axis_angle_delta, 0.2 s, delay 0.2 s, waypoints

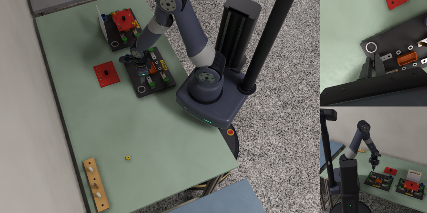R 151 -298 929, 1 -1 -100, -66 -75 0, 11. Base. Camera 800 259 2134, -41 -28 -87, -56 83 -1

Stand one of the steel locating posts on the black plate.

position: -6.3 -0.6 -2.4; rotation: 0.06 0.58 -0.81 1.1; gripper: 0.7
base: 0.0 0.0 0.1
